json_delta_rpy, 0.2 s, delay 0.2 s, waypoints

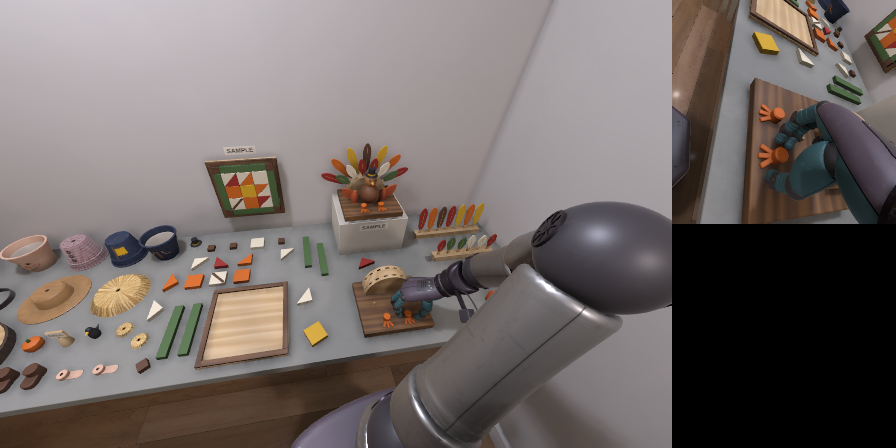R 306 -193 41, 1 4 -100, 57 82 4, 33, tips 15 21 124, 23 70 125, 7 70 126, -10 40 66, -21 39 59. Base. Head -20 40. Camera 21 124 681, 72 -26 -64, -34 -94 0

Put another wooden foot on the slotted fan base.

{"arm": {"position": {"x": 6.1, "y": -12.8, "z": 30.0}, "rotation": {"roll": 0.1, "pitch": 0.0, "yaw": 0.0}, "grip": 0.72, "thumb": {"thumb_x": -0.9, "thumb_y": -19.4, "thumb_z": 0.5}, "index": {"index_x": 0.0, "index_y": 21.8, "index_z": 0.0}, "middle": {"middle_x": 0.0, "middle_y": 21.2, "middle_z": 0.0}, "ring": {"ring_x": -0.1, "ring_y": 0.0, "ring_z": -0.7}, "little": {"little_x": 0.5, "little_y": 0.2, "little_z": 0.1}}, "base": {"forward": -0.2, "left": -0.7, "turn_left": 0.0}, "head": {"pan": 0.2, "tilt": 0.1}}
